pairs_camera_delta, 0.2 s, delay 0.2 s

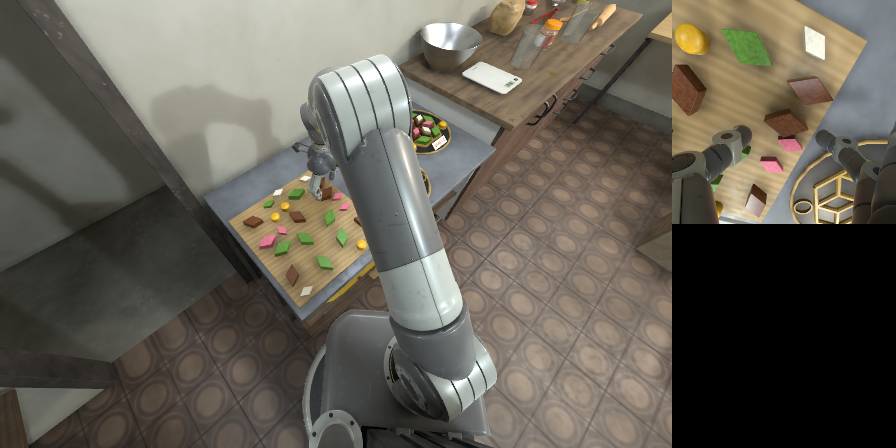R -38 -135 921, 1 51 86, 45 -77 45, 74, tips 0 -50 176, 30 122 159, 0 48 178, -30 122 159. Camera 783, 0 -54 -84

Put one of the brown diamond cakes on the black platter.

position x=+3 y=-2 z=+4 rotation rx=-0.2 ry=+5.7 rz=+9.1 grip=+1 thumb thumb_x=+0 thumb_y=+0 thumb_z=+0 index index_x=+0 index_y=+4 index_z=-3 middle middle_x=+0 middle_y=+0 middle_z=+0 ring ring_x=+0 ring_y=+4 ring_z=-3
